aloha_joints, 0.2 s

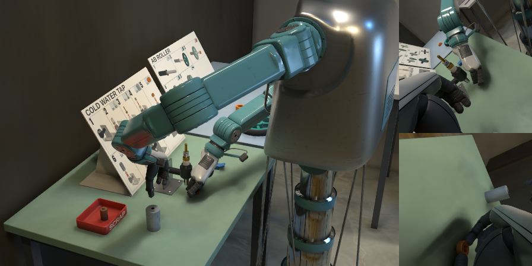R joints 29 0 -77 71 16 -37 -20, 346 135 -1, 39 -2 -92, 4 100 0, 7, tips 18 31 106, 18 63 107, 6 44 67. L joints 71 69 -105 94 125 -44 -87, 361 320 122, 0 0 -100, -8 100 0, 51, tips 15 -14 124, 21 -80 125, 4 -80 125. Torso joints 479. Base. Camera -300 1354 886, 41 -80 -44, -89 -45 -1
[1.241, 1.205, -1.835, 1.639, 2.174, -0.763, -1.511, 0.53, 0.015, -0.014, 0.124, 0.021, -0.080, 0.125, 0.004, -0.080, 0.125, 0.499, 0.000, -1.337, 1.236, 0.278, -0.649, -0.344, 0.07, 0.018, 0.031, 0.106, 0.018, 0.063, 0.107, 0.006, 0.044, 0.067, 0.479, 0.000, 0.000, 0.000]

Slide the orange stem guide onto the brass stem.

[1.241, 1.206, -1.835, 1.640, 2.174, -0.763, -1.511, 0.54, 0.015, -0.014, 0.124, 0.021, -0.080, 0.125, 0.004, -0.080, 0.125, 0.495, 0.014, -1.331, 1.293, 0.267, -0.692, -0.333, 0.04, 0.018, 0.032, 0.105, 0.018, 0.060, 0.106, 0.006, 0.044, 0.065, 0.479, 0.000, 0.000, 0.000]
